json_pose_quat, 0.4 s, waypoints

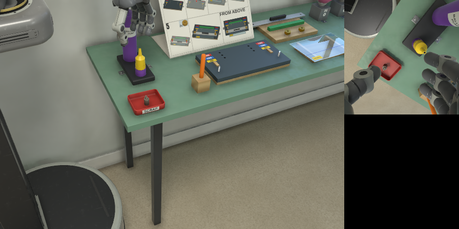R 413 2 223, 1 0 -100, 85 53 1, 69, tips 0 -47 175, 30 45 178, 0 45 178, -30 45 178. Base. Camera 28 -953 792, 37 65 -67, 88 -47 3
{"arm": {"position": [0.413, 0.002, 0.223], "rotation": [0.004, 0.485, 0.875, 0.003], "gripper": 0.069, "thumb": [0.000, -0.047, 0.175], "index": [0.030, 0.045, 0.178], "middle": [0.000, 0.045, 0.178], "ring": [-0.030, 0.045, 0.178]}, "base": [0.000, 0.000, 0.000]}

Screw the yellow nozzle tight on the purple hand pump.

{"arm": {"position": [0.402, -0.010, 0.227], "rotation": [0.000, 0.489, 0.873, 0.001], "gripper": 0.071, "thumb": [0.000, -0.048, 0.175], "middle": [0.000, 0.046, 0.178]}}
